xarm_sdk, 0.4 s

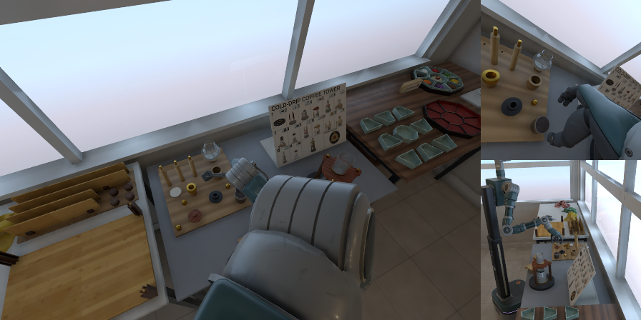R 294 -431 167, -2 -1 -100, 52 -86 0, 65, tips 15 6 124, 24 86 125, 6 87 125, -10 40 66, -22 39 60. Base. Head -61 53. Camera 85 -70 843, 29 -53 -80, -88 -48 0
arm.set_servo_cartesian([294.4, -430.6, 167.2, -179.8, 1.0, 31.2])
arm.set_gripper_position(577)
arm.move_thumb(14.8, 6.4, 124.4)
arm.move_index(23.8, 86.4, 125.3)
arm.move_middle(6.0, 86.8, 125.5)
arm.move_ring(-9.8, 40.3, 65.8)
arm.move_little(-21.5, 39.1, 59.7)
base.move(0.0, 0.0, 0.0)
head.move(-61.3, 52.8)

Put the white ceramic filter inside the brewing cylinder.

arm.set_servo_cartesian([381.7, -386.6, 133.5, -179.8, 0.6, 32.9])
arm.set_gripper_position(583)
arm.move_thumb(14.8, 6.2, 124.4)
arm.move_index(23.8, 86.2, 125.2)
arm.move_middle(6.0, 86.6, 125.5)
arm.move_ring(-9.8, 40.4, 65.7)
arm.move_little(-20.9, 39.1, 58.9)
base.move(-0.1, 0.0, 0.0)
head.move(-61.2, 52.8)
